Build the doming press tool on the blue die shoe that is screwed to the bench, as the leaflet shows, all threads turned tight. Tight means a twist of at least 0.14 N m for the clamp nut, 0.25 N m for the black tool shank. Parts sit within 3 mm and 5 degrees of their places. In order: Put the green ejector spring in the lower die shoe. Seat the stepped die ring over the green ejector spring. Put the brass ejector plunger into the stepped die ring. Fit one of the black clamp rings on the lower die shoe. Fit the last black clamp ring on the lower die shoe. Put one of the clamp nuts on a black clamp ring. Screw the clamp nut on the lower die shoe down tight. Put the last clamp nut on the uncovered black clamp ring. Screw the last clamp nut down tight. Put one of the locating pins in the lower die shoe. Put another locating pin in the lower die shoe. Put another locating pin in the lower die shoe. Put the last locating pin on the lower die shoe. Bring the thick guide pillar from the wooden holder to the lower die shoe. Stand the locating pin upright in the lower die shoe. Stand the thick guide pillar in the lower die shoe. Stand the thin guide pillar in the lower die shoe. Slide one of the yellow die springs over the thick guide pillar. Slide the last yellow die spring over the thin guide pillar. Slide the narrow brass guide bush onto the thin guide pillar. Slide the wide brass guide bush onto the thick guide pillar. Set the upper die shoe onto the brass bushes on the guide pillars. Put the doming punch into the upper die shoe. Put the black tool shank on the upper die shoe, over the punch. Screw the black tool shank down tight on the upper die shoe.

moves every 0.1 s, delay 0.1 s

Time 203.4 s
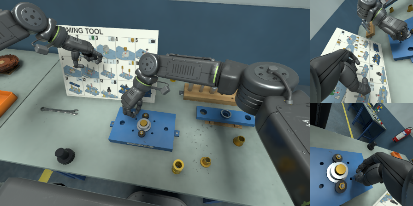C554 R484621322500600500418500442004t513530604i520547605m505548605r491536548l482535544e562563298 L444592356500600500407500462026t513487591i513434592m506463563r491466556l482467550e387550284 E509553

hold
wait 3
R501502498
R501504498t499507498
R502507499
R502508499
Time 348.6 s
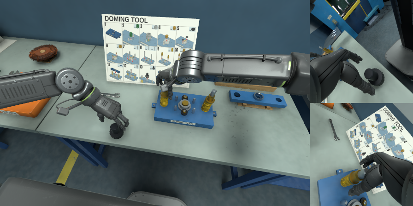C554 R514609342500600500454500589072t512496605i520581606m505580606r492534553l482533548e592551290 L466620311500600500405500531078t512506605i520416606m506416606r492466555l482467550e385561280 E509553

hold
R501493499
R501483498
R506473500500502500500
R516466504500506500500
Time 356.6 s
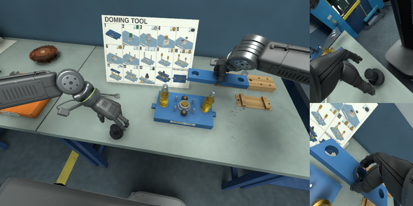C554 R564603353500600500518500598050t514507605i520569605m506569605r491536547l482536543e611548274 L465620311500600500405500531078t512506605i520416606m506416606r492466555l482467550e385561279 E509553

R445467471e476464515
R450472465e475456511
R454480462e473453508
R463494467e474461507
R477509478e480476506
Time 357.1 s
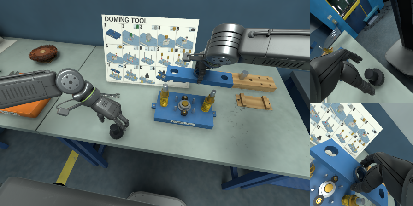C554 R542592343500600501518499598050t513507605i520569605m506569605r491536547l482536543e602535280 L466620311500600500405500531078t512506605i520416606m506416606r492466555l482467550e385561280 E509553

R490516488e487493506
R498513495e494500504
hold
hold
hold
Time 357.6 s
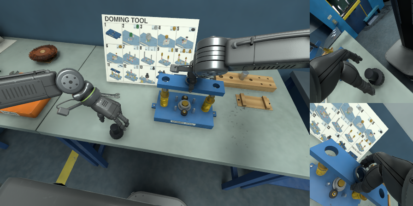C554 R536596337500600500518500598050t513507605i520570605m506569605r491536547l482536543e597530282 L466620311500600500405500531078t512506605i520416606m506416606r492466555l482467550e385561279 E509553

hold
hold
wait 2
R502497498
hold
hold
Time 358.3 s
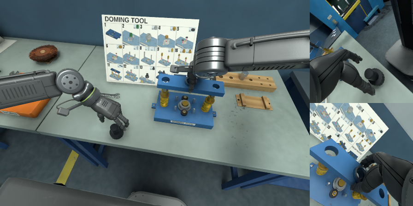C554 R536596337500600500518500598050t513507605i520570605m506569605r491536547l482536543e597530282 L466620311500600500405500531078t512506605i520416606m506416606r492466555l482467550e385561279 E509553

hold
Rt502538490i499482497m499480494
hold
R500498498
R500503498
R500508499499499499500
R500514499
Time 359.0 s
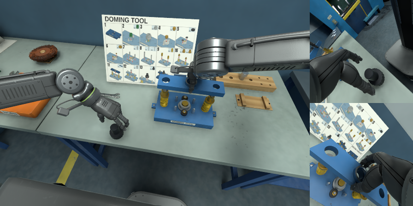C554 R536597337500600500518500598050t513507605i521569605m506569605r491536547l482536543e597530282 L466620311500600500405500531078t512506605i520416606m506416606r492466555l482467550e385561280 E509553

R500517499
R500516499
R500512498
R501508498
R501507498
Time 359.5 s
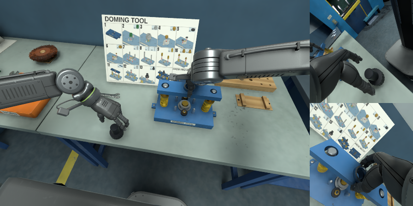C554 R536604337501600499517501598050t513507605i521569605m506569605r491536547l482536543e596534284 L466620311500600500405500531078t512506605i520416606m506416606r492466555l482467550e385561279 E509553

R501510498
R501512499e498506503
R500514498e496507504
R500513498e496507504
R500508498e497506503
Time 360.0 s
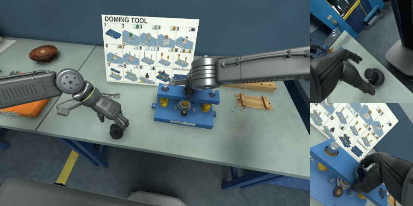C554 R536609337501600499517501598050t513507605i521569605m506569605r491536547l482536543e596536285 L466620311500600500405500531078t512506605i520416606m506416606r492466555l482467550e385561279 E509553

Re500503501
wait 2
R501500499t501529494i499486498m499485496
R501499499t500510500i500495500m500495500
R501498499t500499500i500501500m500501500
R501496499t500499500i500502500
R501488498t500499500i500502500m500502500
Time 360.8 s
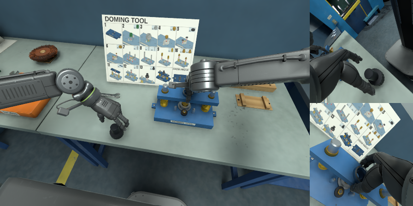C554 R536611337501600499517500598052t513505605i521570605m506570606r491536547l482536543e596538285 L466620311500600500405500531078t512506605i520416606m506416606r492466555l482467550e385561280 E509553

R501477499t500499500i500502500m500502500
R503464500500501500500t500495499i500505500m500505500r500499501l500499501e503479492
R507455502500503500500t500492499i499510500m500510500l501498504e504475489
R521456510500505500500t500494500i499508500m500508500r500500504l500499503e510478485
R535465518500506500500t500498500i499503499m500503499r500499503l501499504e516487483
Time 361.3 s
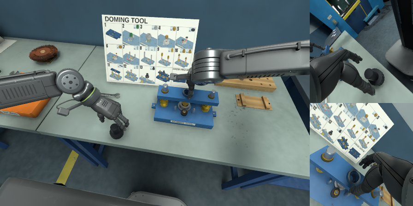C554 R537602338501600499518500598065t513500604i521577606m506577606r491535548l482534544e597532283 L466620311500600500405500531078t512506605i520416606m506416606r492466555l482467550e385561280 E509553

R548483525500506500500i500499500r500499506l500499503e520499484
R555499529500506500500l501499503e521508486
R559511531501506500500t500501500r500500504e520515489
R559516531501505500500l500500501e517516491
R559517531501505500500r500500501l500500501e514516493
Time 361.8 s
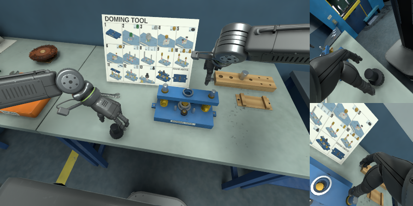C554 R554595347501600499526501596069t513498604i520580605m506580605r492534554l482533549e604531277 L466620311500600500405500531078t512506605i520416606m506416606r492466555l482467550e385561280 E509553

R559517531501505500500e510518497
R560517531501505500500e507517499
R560518531501505500500
R560518531501505500500
R559518532501505500500
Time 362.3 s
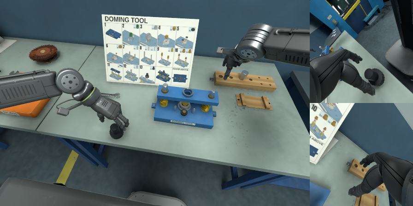C554 R578601360500600499533501594069t513498604i520580606m506580605r492534555l482533550e608537275 L466620311500600500405500531078t512506605i520416606m506416606r492466555l482467550e385561280 E509553

R559518532501505500500
R558518532501505499500
R557518531501505499500
R554519528501505499500
R541522521501505499500
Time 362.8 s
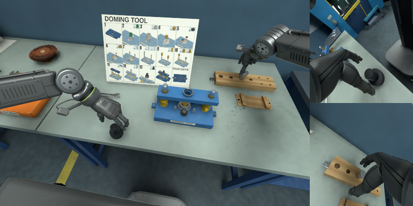C554 R601609373499600499539501592069t513498604i520580606m506580605r492534555l482533550e606546279 L466620311500600501405500531078t512506605i520416606m506416606r492466555l482467550e385561280 E509553

R527523514
R513518506
R505510502
hold
hold
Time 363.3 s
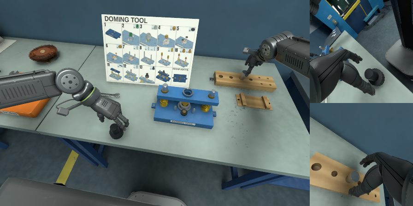C554 R613616378500600499543501590069t513498604i520580606m506580605r492534555l482533550e601555283 L466620311500600500405500531078t512506605i520416606m506416606r492466555l482467550e384561279 E509553

hold
hold
hold
R499499499
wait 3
R500509498t500504501i500498500m500497501e495503504
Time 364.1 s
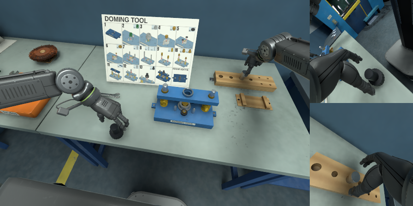C554 R613617379500600500543500590069t513498604i520580606m506580605r492534555l482533550e600555284 L466620311500600500405500531078t512506605i520416606m506416606r492466555l482467550e385561280 E509553

R500516498t500510501i500492500m500491501
R500516498501500501500t499512500i500489500m500488500
Rt499501500i500501500m500500499
Rt500510499i499496500m500495499r500500499l500500499
R500500498500500500500t500500499i500498500m500497500r500499500l501500500
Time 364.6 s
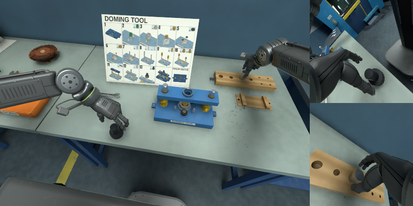C554 R613621379500600500543500590053t512507605i520574606m506572605r492534555l482533550e600557284 L466620311500600500405500531078t512506605i520416606m506416606r492466555l482467550e385561279 E509553

Rt500503499m500495500r500500501
Rm500499500r500500501
Rt501516498i499493499m500494499r500501499l500500499
Rt500504500i500496499m500495500r500500499l499500500
Rt500503501i500495500
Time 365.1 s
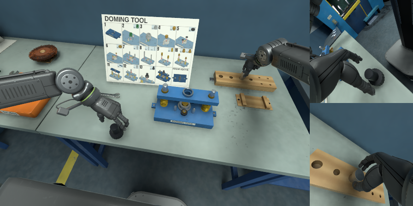C554 R613621379500600500543500590035t513518603i520566605m506565605r492534555l482533550e599557284 L466620311500600500405500531078t512506605i520416606m506416606r492466555l482467550e385561280 E509553

R500499499t500501501i500496500m500496501r500500501l500500501
Ri500495500m500496500
Rt500504500i500495500m500495500
Rt500504500i500496500m500495500
Rt500499500i500496500m500498500
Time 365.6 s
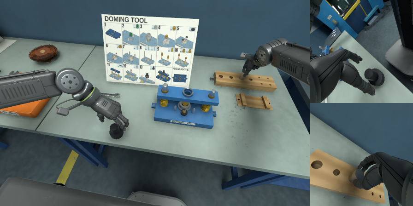C554 R613621379500600500543500590027t513520605i520560605m505559605r492534556l482533550e599557285 L466620311500600500405500531078t512506605i520416606m506416606r492466555l482467550e385561280 E509553

Ri500496500m500501500
Ri500496500
Rt500503500i500501500m500499500
Rt501510498i500498499m500495498r500500499l500500499
Rt501512497i499496499m500494498r500500497l501500498
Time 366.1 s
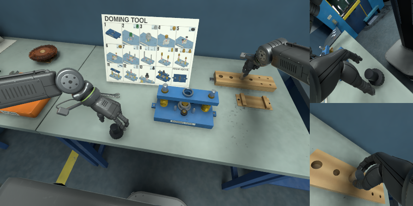C554 R613621379500600500543500590026t513519605i520557605m506558605r492534556l482533550e599557285 L466620311500600500405500531078t512506605i520416606m506416606r492466555l482467550e385561280 E509553

Rt501509498
Rt500510498i499495499m499494499r500500498l501500498
R499497498t501512497i499494498m499493498r500500498l501500498
R499495498r500500498
R500490498t501513497i500493499m500493498r500500498l500500498
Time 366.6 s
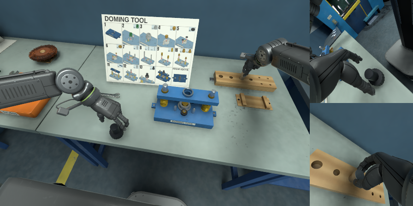C554 R613621379500600500543500590024t513521604i519557605m505557605r492534552l483533547e599557285 L466620311500600500405500531078t512506605i520416606m506416606r492466555l482467550e385561280 E509553

R500485498t501514497i500493499r500500498l500500498
R500481498r500500498l500500498
R499478498t501516496i499492498m500492497r500500498l500500498
R496475497500499500500t501517495i498491497m500491496r500501498l500501498
R490473493500497500500t501518495
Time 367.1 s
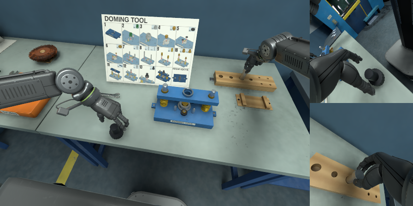C554 R613615379500600500543500590023t513521604i520556605m505557606r492534549l482533544e600554284 L465620311500600500405500531078t512506605i520416606m506416606r492466555l482467550e384561279 E509553

R478473486500494500500
R463474478500491500500r499501499l500501499
R452475471500489500500e518473482
R445475467500488500500e516474482
R443476466500487500500e512476484
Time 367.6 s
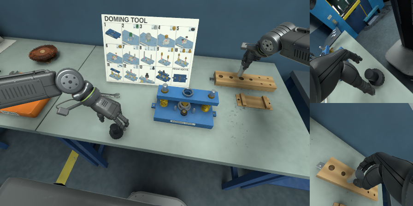C554 R601606373500600500534499594023t513521605i520556605m505557605r491535547l482535543e606546278 L465620311500600500405500531078t512506605i520416606m506416606r492466555l482467550e384561279 E509553

R441476466499487501500e509480486
R441477466499487501500e505482490
R441477466499487501500e503483492
R442477465499487501500e500484495
R442477466499486500500e497483497
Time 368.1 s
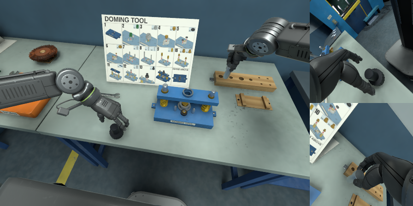C554 R577597360500600501517499599023t513521605i520556605m505557605r491535547l482535543e610537272 L466620311500600500405500531078t512506605i520416606m506416606r492466555l482467550e385561280 E509553

R442476466499486500500
R441476466499487500500
R441476466499487501500
R441477466499487501500
R443482467500486501500e485485508
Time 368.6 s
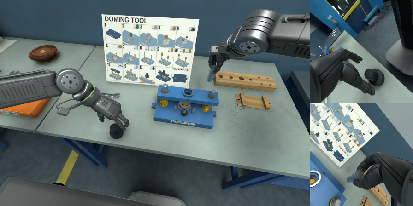C554 R554588348500600500499500600023t513521605i520556605m505557605r491535547l482535543e609531272 L466620311500600500405500531078t512506605i520416606m506416606r492466555l482467550e385561280 E509553

R445490468500485500500
R455503473500486500500
R470515482499489500500
R486519490499493501500
R495514496
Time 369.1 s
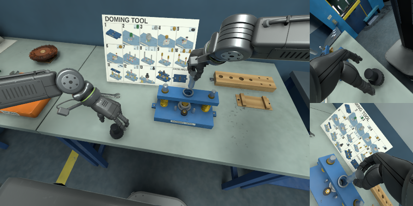C554 R536587338501600500481500598023t513521605i520556605m505557605r491535547l482535543e604527275 L466620311500600500405500531078t512506605i520416606m506416606r492466555l482467550e385561280 E509553

hold
R500501498
hold
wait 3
R502499499
hold
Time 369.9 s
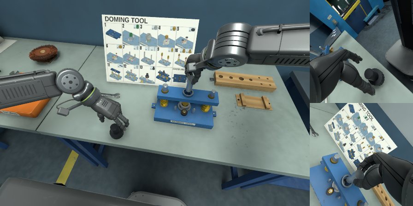C554 R535590337500600500479500598023t513521605i520556605m505557605r491535547l482535543e604529276 L466620311500600500405500531078t512506605i520416606m506416606r492466555l482467550e385561280 E509553

Rt500518495r500501499
hold
hold
R500499498
R500500497
